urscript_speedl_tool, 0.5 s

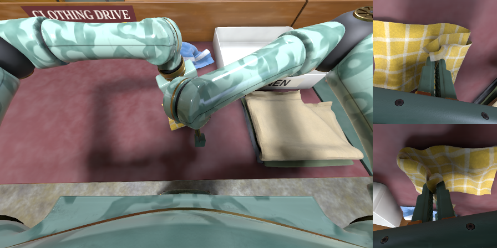R 23 344 242, 8 84 54, -90 29 -33, 8. L -1 348 294, 26 96 10, 90 -28 33, 4. Base. Head 0 62. Camera 404, 0 88 47, 100 0 0

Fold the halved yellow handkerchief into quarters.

speedl(in_tool([0.011, 0.052, 0.021, 0.14, -0.01, -0.07]), a=5) # right
rq_move(243) # right
speedl(in_tool([-0.002, -0.051, 0.022, -0.14, 0.00, 0.00]), a=5) # left
rq_move(255) # left
set_base([0.000, 0.000, 0.000])
set_head([0.00, 0.00])
